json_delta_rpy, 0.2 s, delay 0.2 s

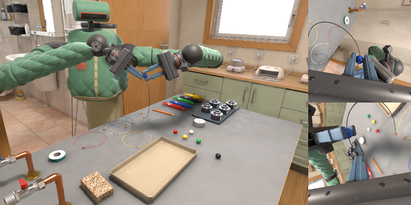R 572 376 253, -10 80 -59, 30 -54 -79, 0. L 632 407 271, 29 -87 -39, -3 -41 91, 19. Camera 1426 464 459, -94 -3 -35, -4 100 4

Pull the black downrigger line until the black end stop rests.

{"right": {"position": {"x": -12.0, "y": -5.4, "z": -5.2}, "rotation": {"roll": 2.5, "pitch": -6.8, "yaw": 1.2}, "grip": 0.01}, "left": {"position": {"x": 13.3, "y": 5.1, "z": 7.8}, "rotation": {"roll": -2.3, "pitch": 8.0, "yaw": 0.5}, "grip": 0.00}}
